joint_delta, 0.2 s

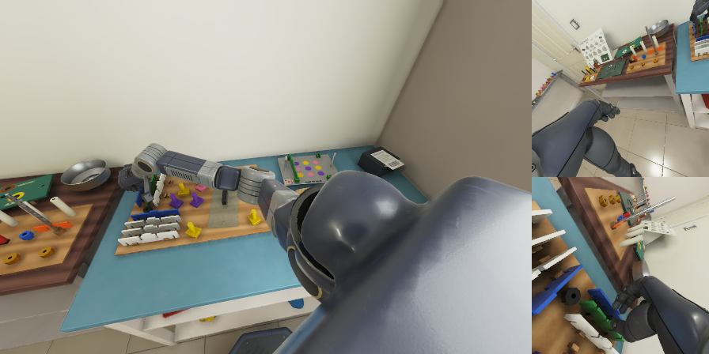R joints 23 66 -62 52 50 -46 -36, 742 -166 80, 41 -29 -87, 64 76 5, 12, tips 14 33 124, 24 60 125, 6 61 126, -10 41 66, -21 39 60. L joints 93 76 -44 115 86 -101 14, 354 394 283, 0 0 -100, -100 0 0, 96, tips 15 12 123, 21 -106 124, 4 -106 125, -13 -107 122, -28 -104 102. Torso joints 487. Base. Head -52 44. Camera 84 -64 602, 44 -57 -70, -79 -62 0

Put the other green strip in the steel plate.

R501497480496500518508499t500501500r500500500l500500500 B500500500
